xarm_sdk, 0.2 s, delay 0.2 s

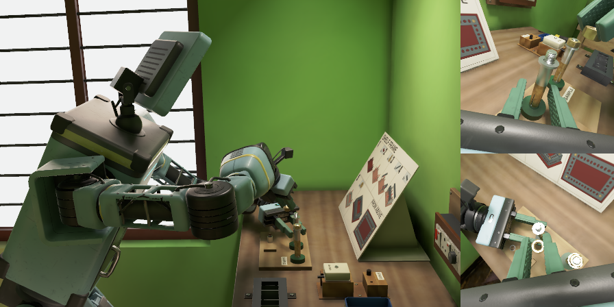R 531 32 154, 38 53 -76, 81 -59 -1, 18. L 556 69 59, 49 -83 -26, -86 -51 1, 33. Base. Camera 500 -1390 662, -8 97 -25, 100 7 -4
right.set_servo_cartesian([531.4, 31.6, 154.3, -179.3, -40.7, 53.2])
right.set_gripper_position(139)
left.set_servo_cartesian([555.6, 68.5, 59.0, 177.8, -75.1, -57.3])
left.set_gripper_position(255)
base.move(0.0, 0.0, 0.0)

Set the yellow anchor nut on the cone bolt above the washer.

right.set_servo_cartesian([531.3, 31.9, 154.2, -179.2, -40.7, 53.1])
right.set_gripper_position(3)
left.set_servo_cartesian([555.7, 68.3, 60.0, 177.8, -75.2, -57.2])
left.set_gripper_position(0)
